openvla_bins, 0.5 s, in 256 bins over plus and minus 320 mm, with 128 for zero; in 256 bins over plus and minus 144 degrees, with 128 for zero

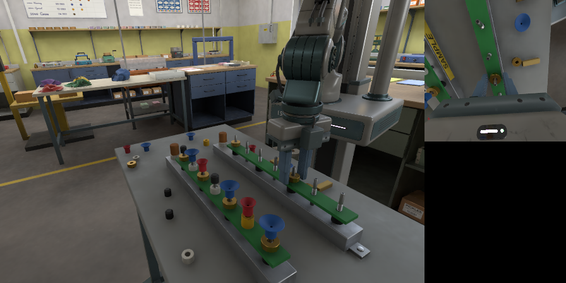R 165 68 477, 3 92 40, 93 -17 31, 34. Base. Camera 326, -4 -92 -40

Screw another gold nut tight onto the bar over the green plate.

128 128 128 129 153 139 43 128 128 128
